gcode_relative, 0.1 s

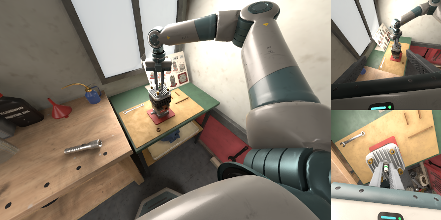R 641 -229 252, 0 0 -100, -41 -91 0, 19. L 487 203 650, 47 -71 -52, -84 -55 -1, 128. Base. Head -24 47. Camera 127 -32 644, 62 -28 -73, -41 -91 0

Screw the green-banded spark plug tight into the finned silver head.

T1 G91 G1 X0.0 Y0.0 Z0.0 A0.0 B0.0 C-11.4 S11.9
